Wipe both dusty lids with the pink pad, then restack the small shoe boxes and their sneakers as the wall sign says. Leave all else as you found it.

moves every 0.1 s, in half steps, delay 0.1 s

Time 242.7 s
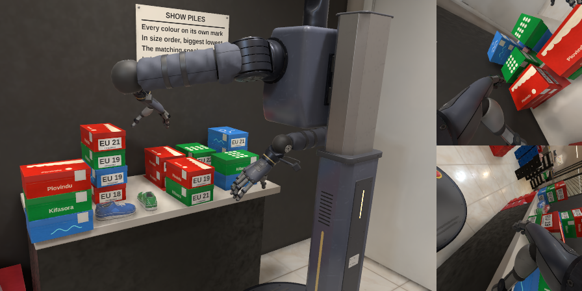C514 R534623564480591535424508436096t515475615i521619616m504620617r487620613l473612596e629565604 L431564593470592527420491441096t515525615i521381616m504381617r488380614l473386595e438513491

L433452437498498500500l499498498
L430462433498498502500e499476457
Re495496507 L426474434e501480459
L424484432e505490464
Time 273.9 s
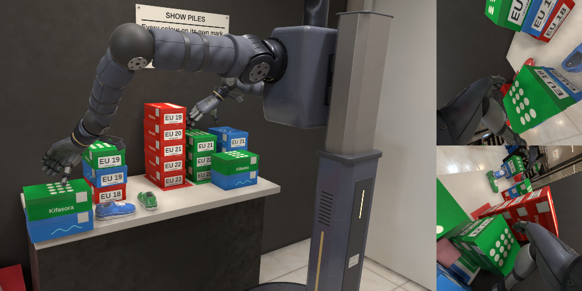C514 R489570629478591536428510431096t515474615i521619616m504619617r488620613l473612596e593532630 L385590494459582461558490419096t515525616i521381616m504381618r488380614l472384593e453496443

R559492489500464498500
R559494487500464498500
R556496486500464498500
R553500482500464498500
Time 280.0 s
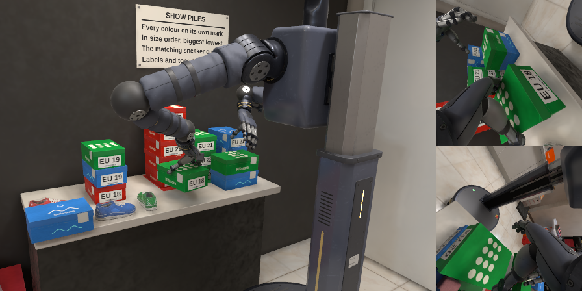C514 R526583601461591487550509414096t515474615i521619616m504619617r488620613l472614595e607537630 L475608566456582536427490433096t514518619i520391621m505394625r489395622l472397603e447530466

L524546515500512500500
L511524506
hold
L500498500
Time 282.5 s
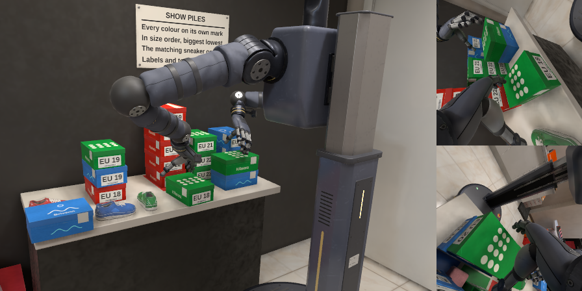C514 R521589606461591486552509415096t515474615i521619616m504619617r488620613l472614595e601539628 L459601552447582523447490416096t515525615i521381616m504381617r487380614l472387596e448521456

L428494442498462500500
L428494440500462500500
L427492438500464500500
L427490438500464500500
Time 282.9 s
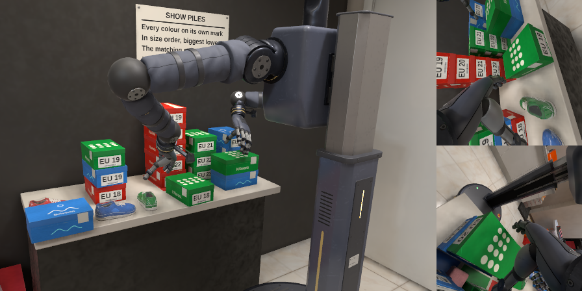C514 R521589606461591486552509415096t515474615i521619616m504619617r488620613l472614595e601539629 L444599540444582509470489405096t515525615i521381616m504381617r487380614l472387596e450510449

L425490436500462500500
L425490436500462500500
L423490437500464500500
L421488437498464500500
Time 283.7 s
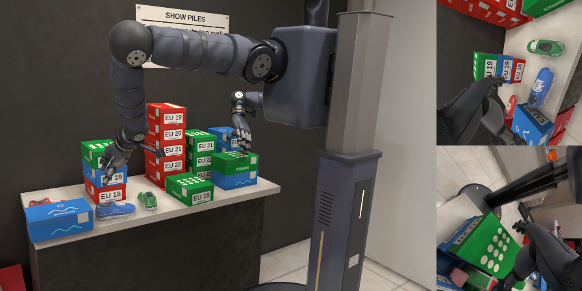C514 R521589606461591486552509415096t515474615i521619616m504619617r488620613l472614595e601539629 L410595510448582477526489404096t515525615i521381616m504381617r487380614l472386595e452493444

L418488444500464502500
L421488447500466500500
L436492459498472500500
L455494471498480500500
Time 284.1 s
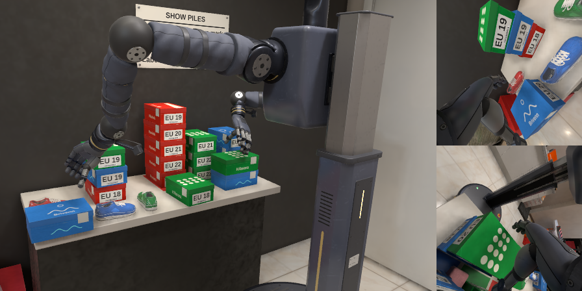C514 R521589606461591486552509415096t515474615i521619616m504619617r488620613l472614595e601539629 L393592499456582464549489414096t515525615i521381616m504381617r487380614l472386595e452492444

L479496486
hold
L500500500
L500500500
R500504500
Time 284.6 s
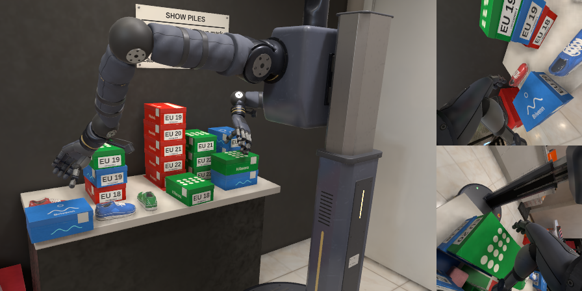C514 R521589606461591486552509415096t515474615i521619616m504619617r488620613l472614595e601539629 L390592497457582463553489416096t515525615i521381616m504381617r487380614l472386595e452493445

R500522500
R500540500t500502502i500498502m500496503r500495503l500492506
R500544500t500505503i500497502r500495504l500488508
R500538500i500497503m500495504r500495503l500490507
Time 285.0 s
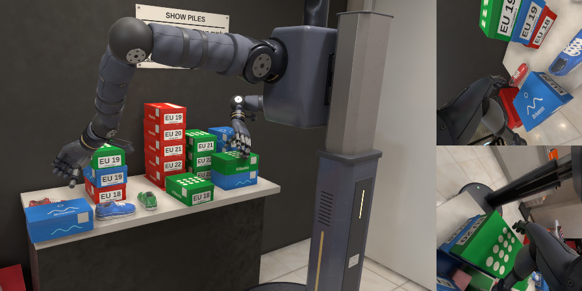C514 R521597606461591486552509415096t515477617i521616617m504615620r488616617l473603603e600542627 L390592497457582463553489416096t515525615i521381616m504381617r487380614l472386595e452493445

R502528500t500504502i500496503m500495503r500495503
R500516500t500503501i500496503m500495503r500494503l500495502
R500508500t500502501i500499500m500495503r500495503l500496502
Rt500498499m500495503r500495503l500498501
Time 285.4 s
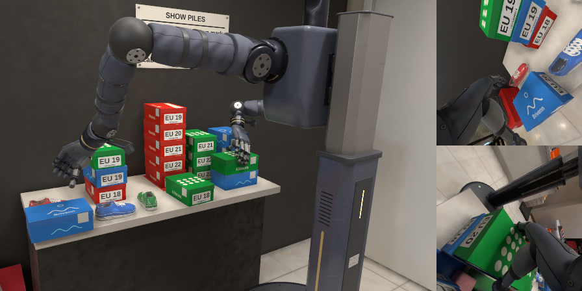C514 R521601606461591486552509415096t514480619i521615619m504610624r488610620l473597606e600543626 L390592497457582463553489416096t515525615i521381616m504381617r487380614l472386595e452493445

Rm500495502r500496502l499504498
Rt501504501i500498501m500499500l499507496
Rt501513504i500495502m500498499r500499500
Rt501519505i500492503m500496500r500498501
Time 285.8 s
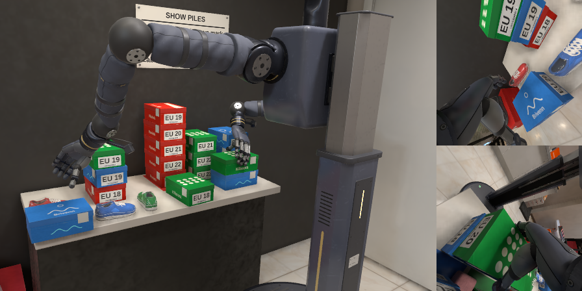C514 R521601606461591486552509415096t515482619i521614619m504609624r488608621l472603603e600543626 L390592497457582463553489416096t515525615i521381616m504381617r487380614l472386595e452493445

R500498500t500517505i500491504m500493501r500497501l500501500
R502492500500502500500t500513503m500492501r500494501
R502482498500504500500m500491502r500493502e506488509
R503468495498512500500i499491503r500495501
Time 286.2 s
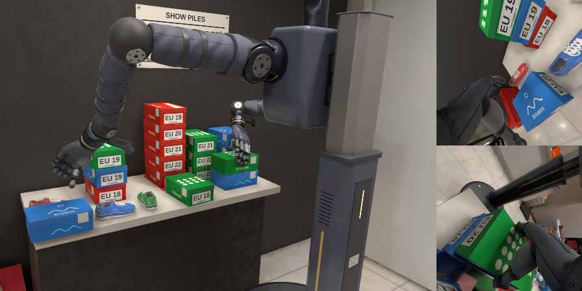C514 R521599606461591487551510414096t517486621i521614619m504609624r487608621l472604602e601542627 L390592497457582462553489416096t515525615i521381616m504381617r487380614l472385595e452493445

R507460492500522500500t497512502i499490503
R512460487500530500500
R513462485500534500500t495512502i500492503m501492501
R513466483498536500500
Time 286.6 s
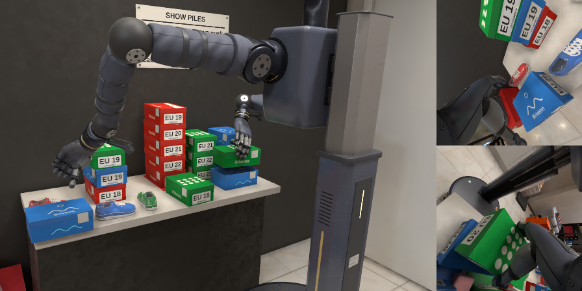C514 R523591604459591496531510406096t516487621i521612620m504609624r487608621l472604602e609541628 L390592497457582463553489416096t515525615i521381616m504381617r487380614l472385594e452493445

R511466485498536500500
R513466485500536500500
R514464487500538500500
R512456489500538500500t496511502i500492503m501491501r501495501
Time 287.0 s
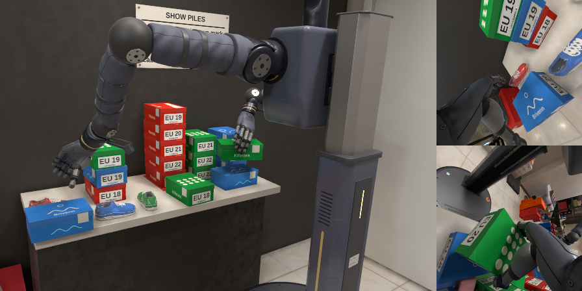C514 R526583601459591507503509400096t515487621i521612620m504609624r488609621l472604602e619539629 L390592497457582463553489416096t515525615i521381616m504381617r487380614l472385594e452493445

R511446494500536500500
R505432503500534500500
R495424515500534500500
R471430529498534500500e485468516
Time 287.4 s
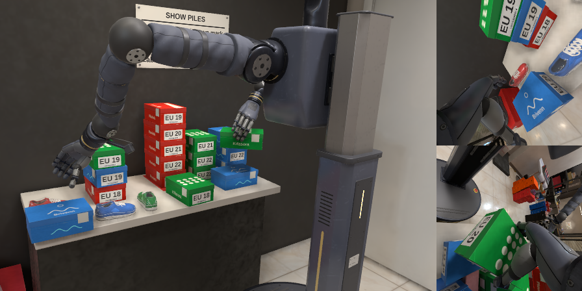C514 R526569602463591518476510403096t514486621i521612620m504609624r488609620l472604602e623534631 L390592497457582463553489416096t515525615i521381616m504381617r487380614l472385594e452493445

R448442542500534500500
R428460546500534500500
R418478546500536500500
R414488547500536500500t497510502m500491502
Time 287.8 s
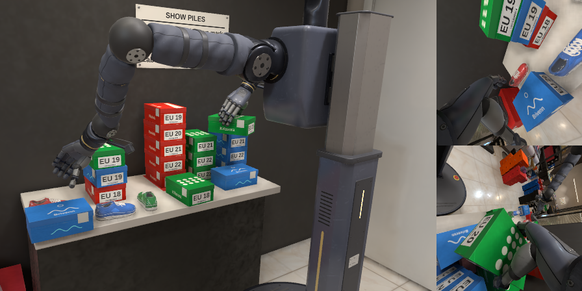C514 R512560612469591527451509413096t514486621i521612620m504609624r488609620l472604602e612530633 L390592497457582462553489416096t515525615i521381616m504381617r487380614l472385594e452493445

R414492545500536502500
R415498543500538502500
R415504543502538502500
R413510541502536502500
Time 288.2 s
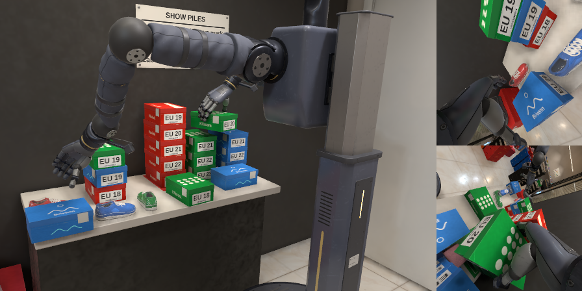C514 R493559623478591535428509431096t514486621i521612620m504609624r488609620l472604602e595529632 L390592497457582463553489416096t515525615i521381616m504381617r487380614l472385594e452493445

R417514540502534500500
R435518532502528500500
R457520519502518502500
R480514510500508502500
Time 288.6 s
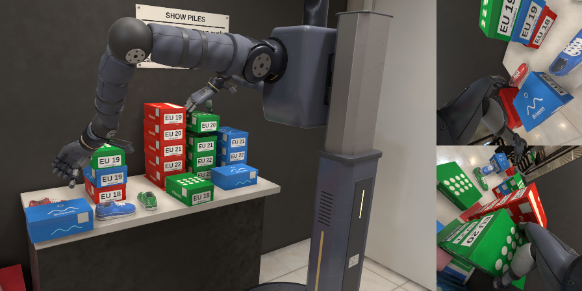C514 R479563630486591539415510448096t514486621i521612620m504609624r488609620l472604602e582529628 L390592497457582463553489416096t515525615i521381616m504381617r487380614l472385594e452493445

hold
hold
Rt497509502i500493503r500494502
R500500498
R502508500
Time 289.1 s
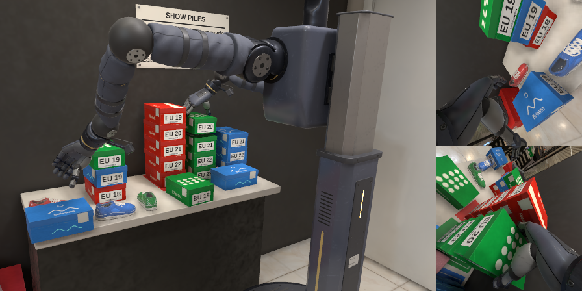C514 R478564630486591539415509449096t514485621i522612620m504609624r488608621l472604602e582529627 L390592497457582463553489416096t515525615i521381616m504381617r487380614l472385594e452493445

R507518503t498507501i500495502m500493501r500495501
R507516503t499503501i500498501m500498501r500499500
R502510502t500499500i500501500m500501500r500501499l500501499
R500504500t500498499i500502499m500502499r500503499l500502498
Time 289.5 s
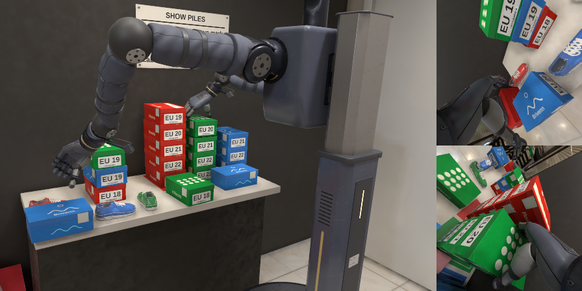C514 R479567631486591539415509448096t515483621i522613620m504610625r488609620l472604602e583531627 L390592497457582462553489416096t515525615i521381616m504381617r487380614l472385594e452493445

R500502498t499498498i500503498m500503498r500504498l500504497
Rt498497498i500503497m500504497r500504497l500505497
Rt501493495i500507494m500509493r500507495l500510493
Ri499506496m500507495r500507495
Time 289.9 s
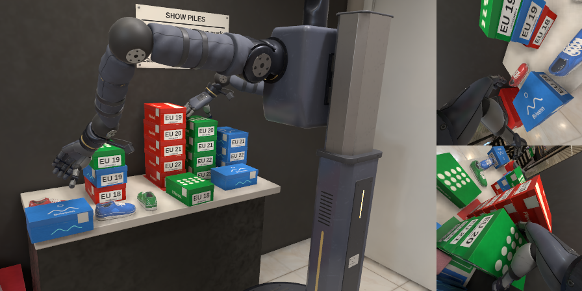C514 R479568631486591539415509448096t513480619i522617617m504614622r488613618l472610599e582531627 L390592497457582463553489416096t515525615i521381616m504381617r487380614l472385594e452493445

Rt500497497i499502499
R500496500t500499499i500497502m500501499 L498504498500498500500
R504478501500502500500l500501499 L489528496500494500500
R508456500500504500500i500498502e505474513 L480552492500490500500
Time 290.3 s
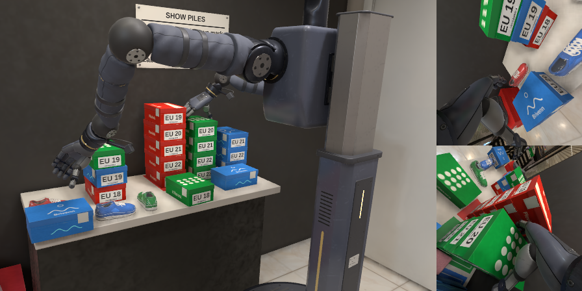C514 R479567630486591539415509449096t515475615i521619615m504619617r488620613l472616594e583530627 L390593496457582462554489416096t515525615i521381616m504381617r487380614l472385594e452495445

R528444498498510500500 L475560489502490502500
R553444497496518499500 L476556491502490502500
R579458495494528499500 L489532494
R595472496492534502500 L498508498
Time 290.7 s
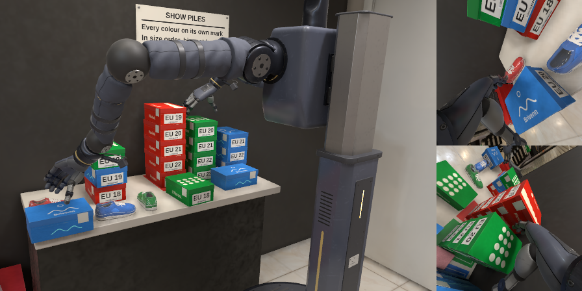C514 R487555630490592539410508458096t515475615i521618616m504619617r488620613l472615594e591526632 L385606494460583460560490421096t515525615i521381616m504381617r487380614l472385594e450506447

R601486493490534502500
R602496488490534502500
R599506483491534506500
R595516476490534510500
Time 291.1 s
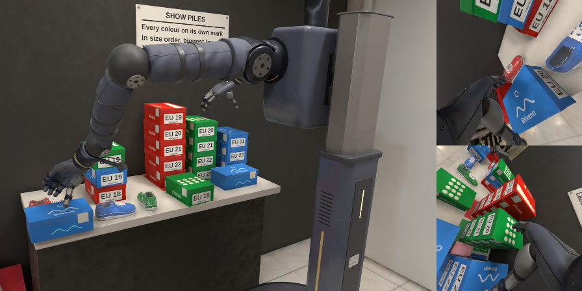C514 R512553627497594534401502486096t515475615i521618616m504619617r488620613l472615594e611529634 L385606494460582460560490420096t515525615i521381616m504381617r487380614l472385594e450506448

R584530462490532512500
R565542451492532510500
R538554439491532508500
R515564429489534504500
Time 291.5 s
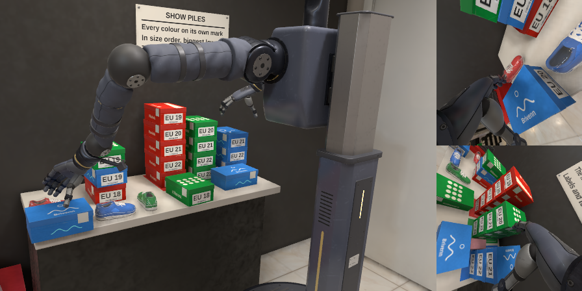C514 R526560619496596529401494508096t515475615i521618616m504619617r488620613l472615594e625537629 L385606494460582460560490420096t515525615i521381616m504381617r487380614l472385594e450506448

R501568426488534501500
R493568428487534499500
R489566429485534499500
R485566430485534497500
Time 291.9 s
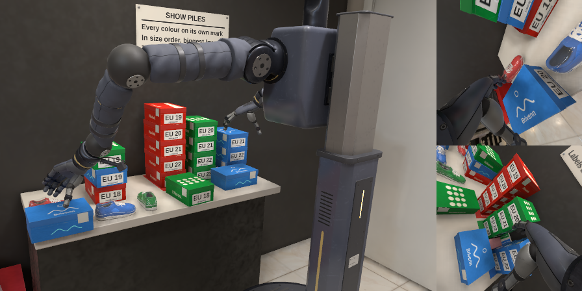C514 R526577600502598518407495537096t515475615i521618617m504619617r488620613l472615594e616553620 L385606494460582460560490420096t515525615i521381616m504381617r487380614l472385594e450506447

R483564430485532497500e448556448
R482560434485530497500e456548448
R485548448489524498500e468540454
R490534463492516500500e478528466
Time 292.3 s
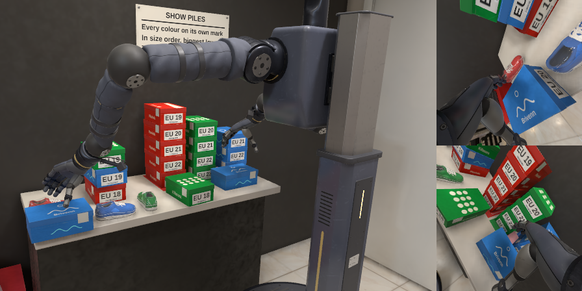C514 R523589586507600507417502556096t515475615i521618617m504619617r488620613l472615594e607564608 L384606494460582460560490420096t515525615i521381616m504381617r487380614l472385594e450506448

R496518482496508499500
R499504496
hold
hold
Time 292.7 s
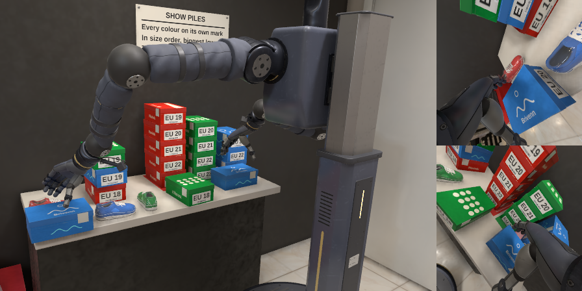C514 R522592583508600504421503561096t515475615i521618617m504619617r488620613l472615594e605566606 L385606494460582460560490420096t515525615i521381616m504381617r487380614l472385594e450506447

R500500500 L500522500
L502542500t500498502i500505504m500504503r500503503l500504503
L502546500t500496503i500506504r500504503l500505504
L500538500t500496503i500507504m500505503r500505503l500505504
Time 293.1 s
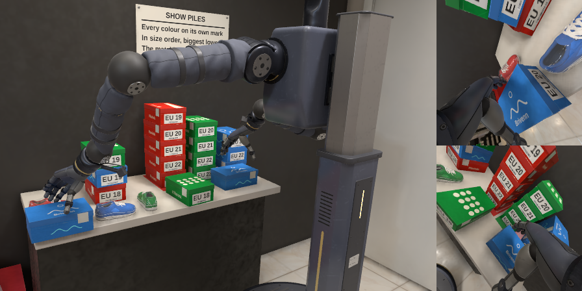C514 R522592583507600504420503560096t515475615i521618617m504619617r488620613l472615594e605566606 L385613494460582460560490421096t515523617i521384619m504384619r487383616l472390598e450512449

L500526502t500497502i500508504m500505503r500506503l500508505
L500516500t500497501i500502501m500505503r500505503l500507505
L502512500t501502499m500504503r500504503
L502510498m500505503r500504503l499504502
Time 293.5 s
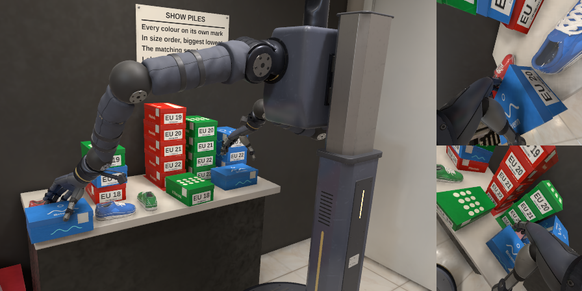C514 R522592583507600504420503560096t515475615i521618617m504619617r488620613l472615594e605566606 L385616494460582460560491420096t513522618i520386620m504389623r487389619l473399604e450515450

Lm500505503r500505502l499500500
Lm500505502r500506501l500499499
Lm500506501r500506501
Lt501495502i501504502m500501500r500502500l500498499
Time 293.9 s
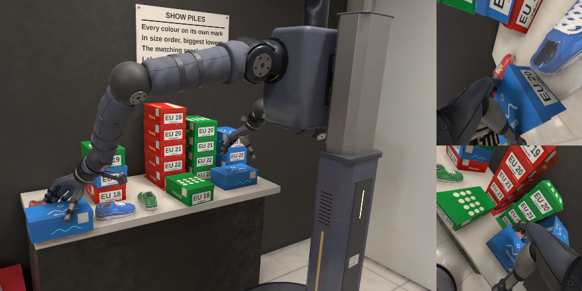C514 R522592583507600504420503560096t515475615i521618617m504619617r488620613l472615594e605566606 L385617495460582460560491420096t514524617i520386620m504394626r488395621l472399604e450515450

L502502498t501488504i501507503m500503500r500502501
L500490498t501482506i500510504m500505501r500503501
L498472500t501483505i500511504m500507501r500504501
L487440507t499487504i500512504m500508501r500505501
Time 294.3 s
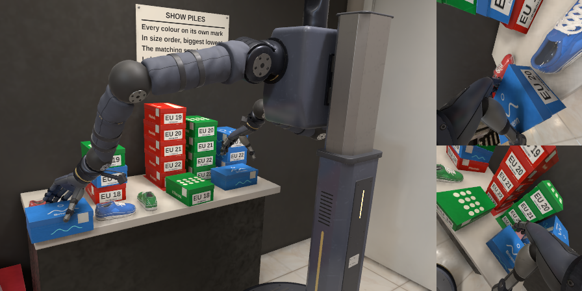C514 R522592583508600504420503560096t515475615i521618617m504619617r488620613l472615594e605566606 L384613494460583460560490420096t517517620i521388621m504393625r488394621l472397603e450513449

L481412514500502500500t496488503i500510504
L478398521500504500500m500509501r500506501
L479394525500506500500
L488396531500508500500t495489502i500511503
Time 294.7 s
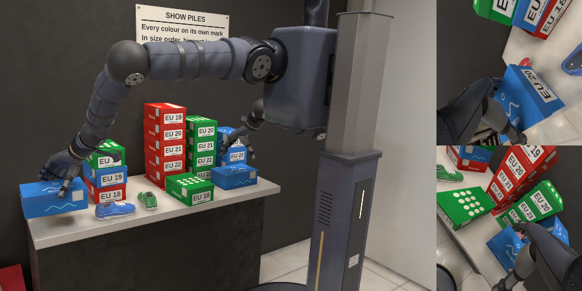C514 R522592583508600504420503560096t515475615i521618617m504619617r488620613l472615594e605566606 L379591499459582461557490418096t516518620i521387621m504393625r487394621l472397603e450501447

L498398539500512500500
L512404548500516500500
L526408554500518500500e511476485
L537416559500520500500t495490502i500507503r501507502e510480490
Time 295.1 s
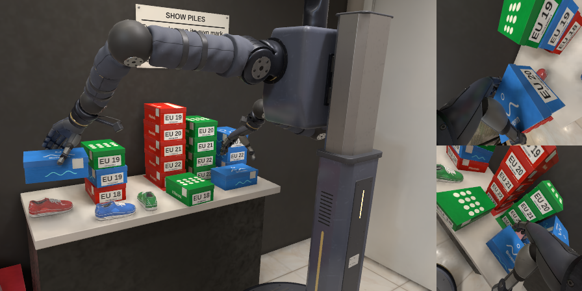C514 R522592583508600504420503560096t515475615i521618617m504619617r488620613l472615594e605565606 L382572509455582466548490413096t516517620i521391621m504393625r487394621l472397603e453493444

L544422562500522500500e505482497
L555432564498524500500
L557432567500524502500t494491501
L561440567500524500500
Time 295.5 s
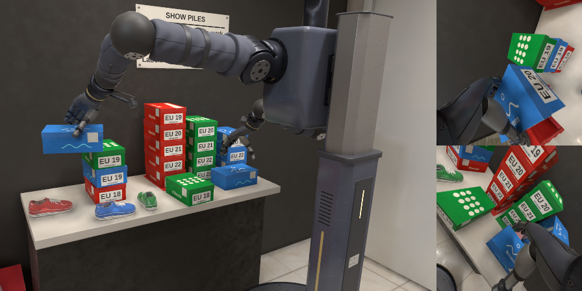C514 R522592583508600504420503560096t515475615i521618617m504619617r488620613l472615594e605566606 L393556524449582474532490406096t515517620i521390621m504393625r488394621l472397603e454490443

L563444566500526498500
L568448567502526500500
L570452569502526500500
L570454569500526500500
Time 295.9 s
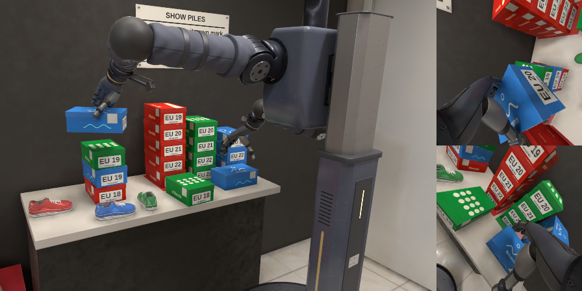C514 R522592583508600504420503560096t515475615i521618617m504619617r488620613l472615594e605566606 L408545539445582485512490401096t513517620i521390621m504394625r488394621l472397603e452495445

L570456569500526500500
L572458568500526500500t497492502
L574460570500524498500e470566568
L574462570500524500500e472560578
